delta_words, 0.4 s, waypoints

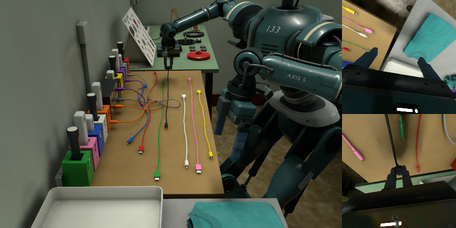R -24 572 1744, -2 94 34, -100 -1 -4, 16. L 131 458 788, -21 98 -5, 22 0 -97, 110. Base. Camera 638, -1 43 90, 100 2 0

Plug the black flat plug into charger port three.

R left 10 up 93 near 43 ccw 16 close 16 L right 0 tipaway 0 B500500500
